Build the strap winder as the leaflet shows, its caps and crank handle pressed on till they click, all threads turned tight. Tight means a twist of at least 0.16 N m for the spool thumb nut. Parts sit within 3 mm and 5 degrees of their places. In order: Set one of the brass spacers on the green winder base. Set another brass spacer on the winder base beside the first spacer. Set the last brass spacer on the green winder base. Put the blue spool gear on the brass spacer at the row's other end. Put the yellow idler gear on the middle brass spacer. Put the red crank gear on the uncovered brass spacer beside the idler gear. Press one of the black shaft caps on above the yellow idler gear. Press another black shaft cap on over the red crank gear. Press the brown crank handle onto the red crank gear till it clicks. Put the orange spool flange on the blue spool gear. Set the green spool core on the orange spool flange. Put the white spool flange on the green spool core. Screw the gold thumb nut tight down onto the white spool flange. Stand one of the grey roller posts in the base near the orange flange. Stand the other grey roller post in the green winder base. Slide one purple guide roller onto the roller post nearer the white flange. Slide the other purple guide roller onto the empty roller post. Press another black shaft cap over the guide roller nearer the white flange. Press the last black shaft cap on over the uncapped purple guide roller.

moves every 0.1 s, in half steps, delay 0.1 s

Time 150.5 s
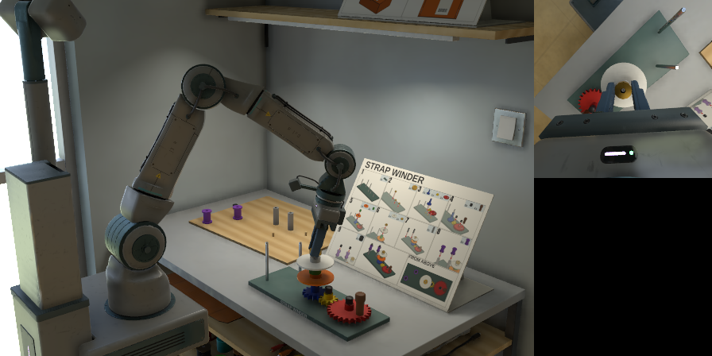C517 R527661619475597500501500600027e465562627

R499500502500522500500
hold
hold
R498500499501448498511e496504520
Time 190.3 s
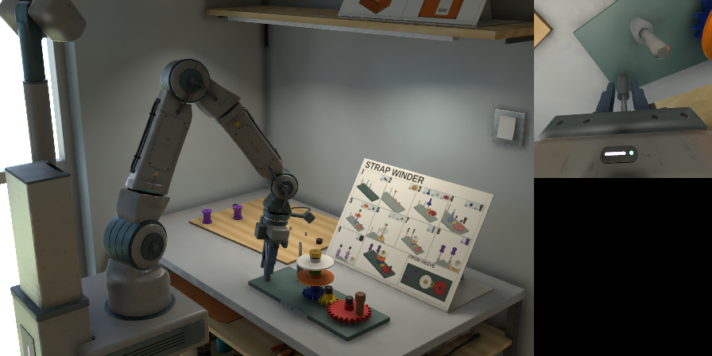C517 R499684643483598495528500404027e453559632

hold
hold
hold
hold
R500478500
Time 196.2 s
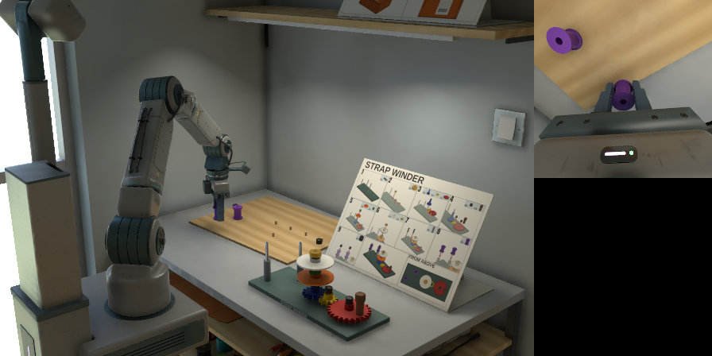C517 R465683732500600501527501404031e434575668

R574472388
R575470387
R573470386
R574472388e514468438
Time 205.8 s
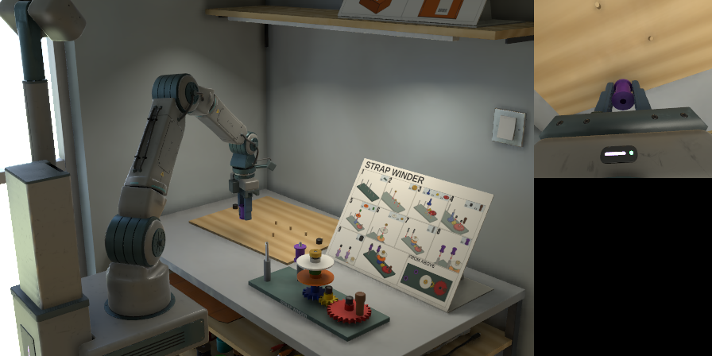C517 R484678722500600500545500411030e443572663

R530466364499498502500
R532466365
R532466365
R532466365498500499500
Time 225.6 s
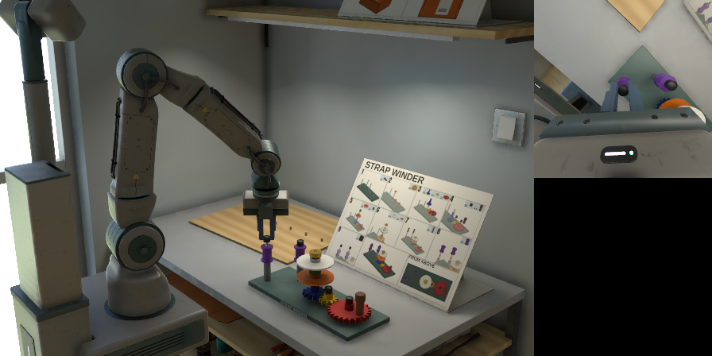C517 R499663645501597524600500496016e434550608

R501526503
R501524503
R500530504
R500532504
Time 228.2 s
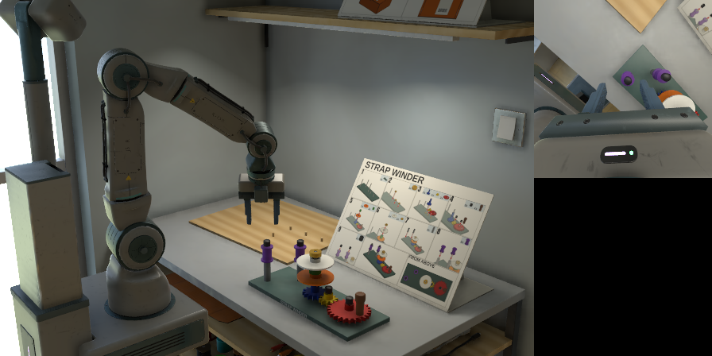C517 R496649643501597524600500496059e424550603

R470468484
R485486493
R496496498
R500500500
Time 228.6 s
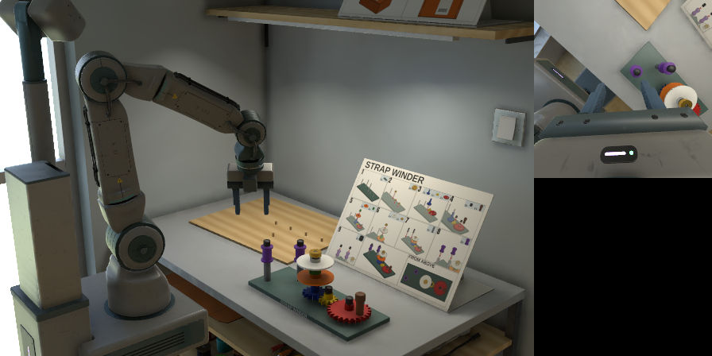C517 R491643640501597524600500496059e414551598

hold
hold
hold
hold
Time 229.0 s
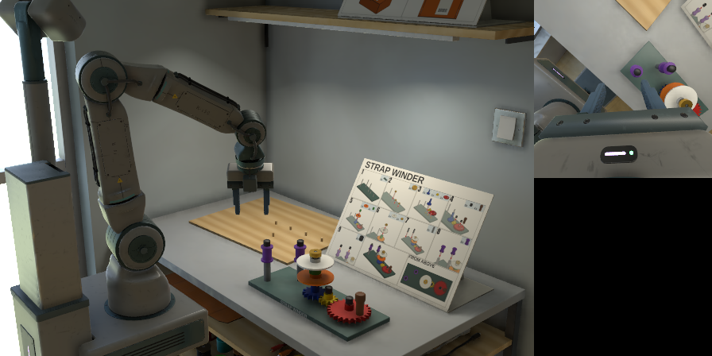C517 R491643640501597524600500496059e414551598

hold
hold
hold
hold
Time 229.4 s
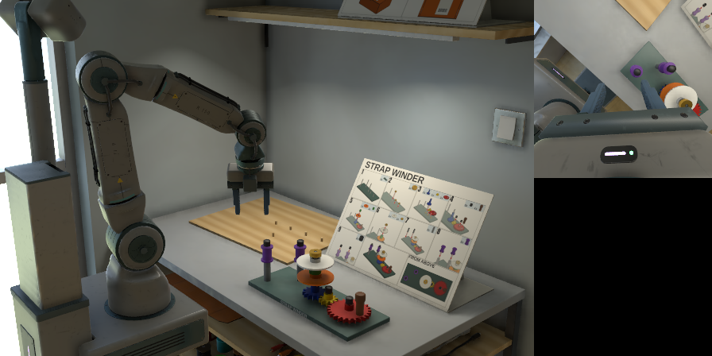C517 R491643640501597524600500496059e414551598

hold
hold
hold
hold
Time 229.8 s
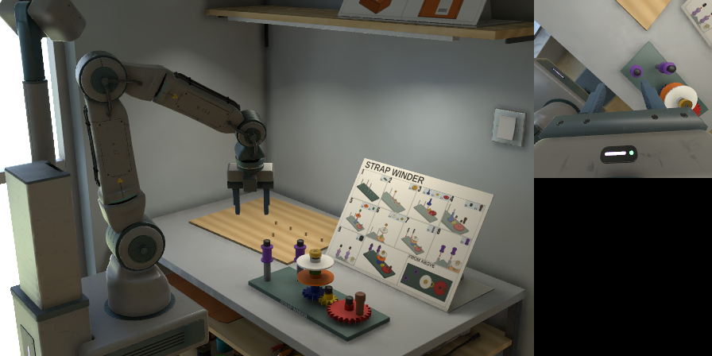C517 R491643640501597524600500496059e414551598

done
